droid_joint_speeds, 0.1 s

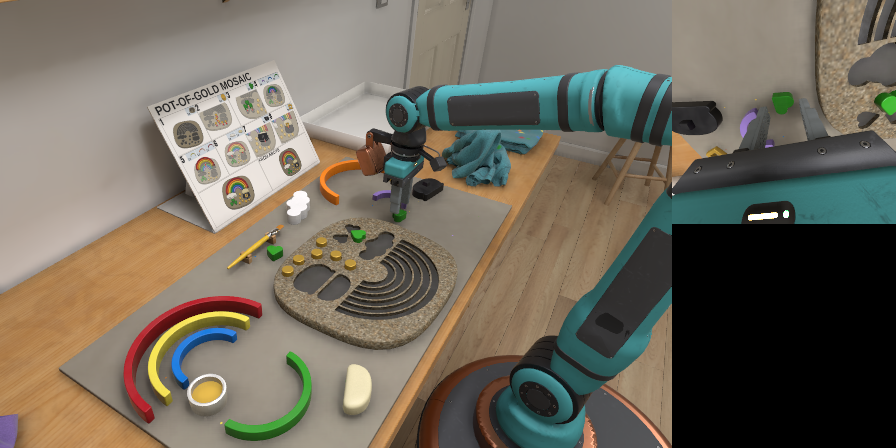R joints -5 -14 123 1 72 -13, 491 38 53, 0 1 -100, -30 96 1, 42. Camera -124 783 645, 61 -55 -57, -65 -76 2

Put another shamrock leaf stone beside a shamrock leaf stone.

[0.00, 0.04, 0.10, 0.00, -0.14, -0.01, 0.62]
